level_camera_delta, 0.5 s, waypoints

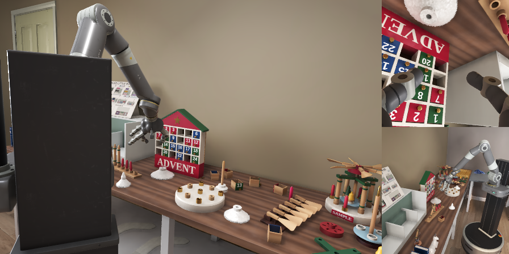R -185 298 1302, 0 78 63, -100 4 -5, 61, tips 0 -43 176, 30 125 157, 0 41 178, -30 124 157. Base. Camera 517, 1 16 99, 100 -5 0

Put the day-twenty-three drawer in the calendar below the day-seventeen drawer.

R310556506491448494501t500500500i500500501m500500500r500500500 B500500500
